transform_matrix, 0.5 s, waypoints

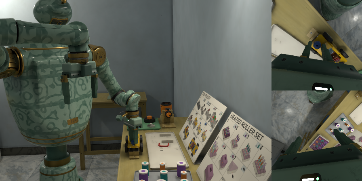R 387 -139 386, 0 0 -100, 0 100 0, 110. L 272 266 83, 2 0 -100, -93 36 -1, 33. Base. Camera 1130 -748 569, -62 76 -17, 78 63 -4
right matrix: -1.000 0.001 -0.004 0.387 0.001 1.000 -0.001 -0.139 0.004 -0.001 -1.000 0.386; gripper: 0.110
left matrix: -0.361 -0.932 0.017 0.272 -0.932 0.361 0.004 0.266 -0.010 -0.014 -1.000 0.083; gripper: 0.033
base: 0.000 0.000 0.000

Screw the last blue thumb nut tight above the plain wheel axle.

left matrix: -0.497 -0.868 0.016 0.272 -0.868 0.497 0.002 0.266 -0.009 -0.013 -1.000 0.083; gripper: 0.018
base: 0.000 0.000 0.001
